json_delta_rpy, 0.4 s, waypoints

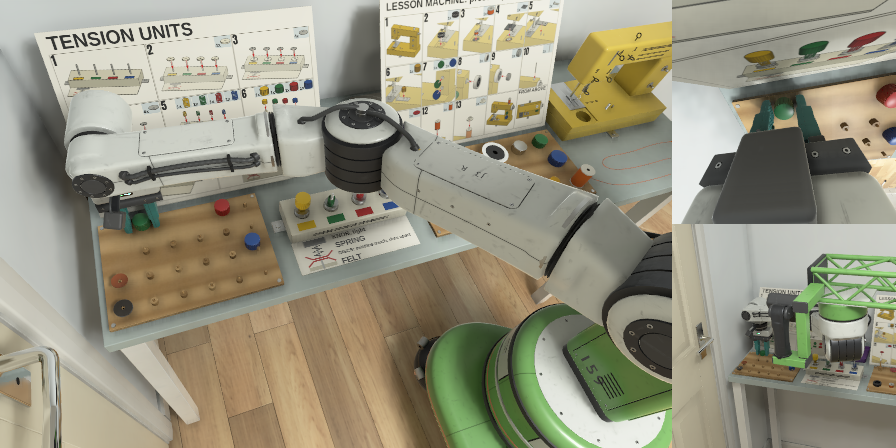R 835 -448 14, 0 0 -100, -100 -5 0, 34. Base. Camera 722 42 704, -26 -49 -83, -95 30 12

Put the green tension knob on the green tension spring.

{"arm": {"position": {"x": 0.3, "y": 0.0, "z": 0.3}, "grip": 0.29}, "base": {"forward": -0.2, "left": -0.1, "turn_left": 0.0}}
